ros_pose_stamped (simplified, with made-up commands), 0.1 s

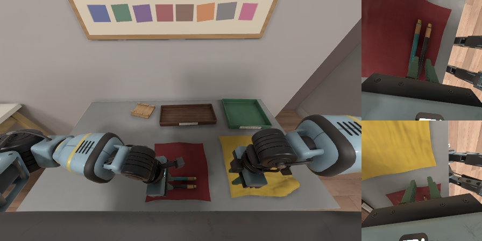R 319 -194 87, -1 10 -100, -100 0 1, 30. L 306 41 48, 1 -31 -95, -100 0 -1, 18. Base. Head 0 49. Camera 183 0 549, 66 0 -75, 0 -100 0
right_pose: {position: {x: 0.3190, y: -0.1939, z: 0.0873}, orientation: {x: -0.706, y: 0.707, z: 0.038, w: 0.031}}
right_gripper: {position: 0.0298}
left_pose: {position: {x: 0.3059, y: 0.0408, z: 0.0481}, orientation: {x: 0.700, y: -0.697, z: 0.112, w: 0.108}}
left_gripper: {position: 0.0177}
base: {forward: 0.0000, left: 0.0000, turn_left: 0.000}
head: {pan: -0.001, tilt: 0.851}

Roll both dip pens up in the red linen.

right_pose: {position: {x: 0.3150, y: -0.1413, z: 0.0612}, orientation: {x: -0.705, y: 0.706, z: 0.047, w: 0.046}}
left_pose: {position: {x: 0.3080, y: 0.0749, z: 0.0523}, orientation: {x: 0.703, y: -0.701, z: 0.085, w: 0.080}}
left_gripper: {position: 0.0297}
base: {forward: -0.0001, left: -0.0001, turn_left: 0.000}
head: {pan: 0.000, tilt: 0.850}
